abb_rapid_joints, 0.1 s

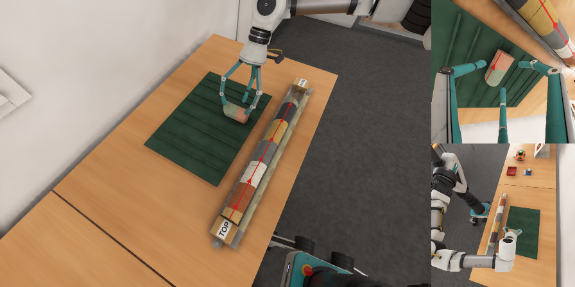R joints 119 76 -122 81 -59 75 96, 558 -408 63, 5 40 -91, 13 90 41, 84, tips 0 -52 200, 41 24 199, -41 23 199. Torso joints 231. Base. Camera 445 49 584, 21 -46 -86, -92 -39 -1
MoveAbsJ [118.9,75.5,-121.9,80.9,-59.0,75.0,95.6], vmax, fine, tool0;
g_MoveTo 84.4;
Set_thumb [0.0,-51.6,199.6];
Set_index [40.7,23.8,199.3];
Set_middle [-40.8,23.3,199.3];
Set_torso [230.9];
Set_base [0.0,0.0,0.0];

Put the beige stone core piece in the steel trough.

MoveAbsJ [115.6,74.8,-122.3,82.2,-58.8,70.6,95.8], vmax, fine, tool0;
g_MoveTo 84.0;
Set_thumb [0.0,-51.4,199.6];
Set_index [40.4,23.6,199.3];
Set_middle [-40.8,23.2,199.2];
Set_base [0.0,0.1,0.0];
